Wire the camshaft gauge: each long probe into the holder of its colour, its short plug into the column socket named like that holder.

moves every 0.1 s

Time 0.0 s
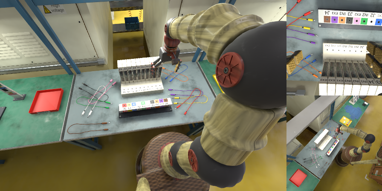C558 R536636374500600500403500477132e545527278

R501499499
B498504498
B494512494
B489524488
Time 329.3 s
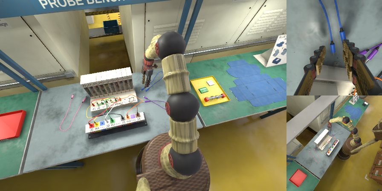C559 R507710408489598481555490417039e530570345

R501499499
hold
hold
hold
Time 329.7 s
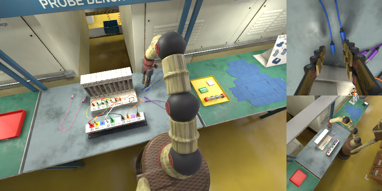C559 R507710408489598481556490417039e530570346

R497507499500497500483
R494515499500495500500
R495520498
R497518497
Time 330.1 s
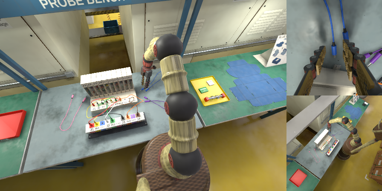C559 R506715408490597480559490420039e528574348

R499514496
R500511496
R500507497
R500504498
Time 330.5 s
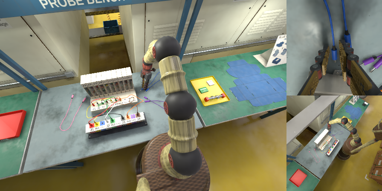C559 R505721407490598480559490420022e527577350

R500501499
R501500499
R501500499500499500485
hold
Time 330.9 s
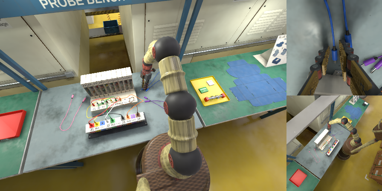C559 R505721407490598481559490420022e527577350

hold
hold
hold
hold
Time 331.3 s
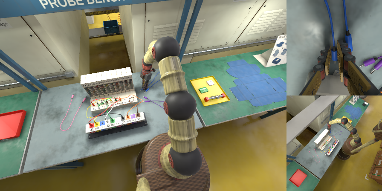C559 R505721407490598481560490421013e527577350

hold
hold
hold
hold
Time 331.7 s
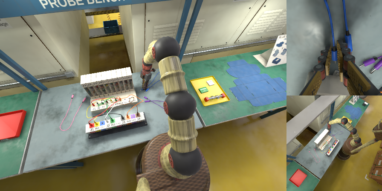C559 R505721407490598480560490420012e527577350

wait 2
R501495499
R501491499
R501481500
R501475499500502500500
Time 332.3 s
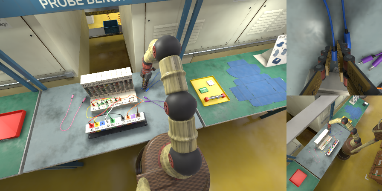C559 R505717407490598481560491420012e528575348

R501478499502509498500
R502487497503518495500
R503491495503525492500
R504490493503530491500
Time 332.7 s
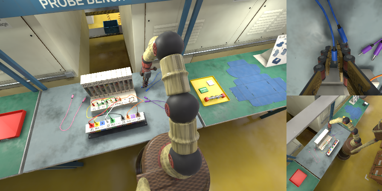C559 R506712406493599487536490407012e527569344

R505490490502532490500
R505489487500532489500
R506488485498532489500
R506488483497532489500
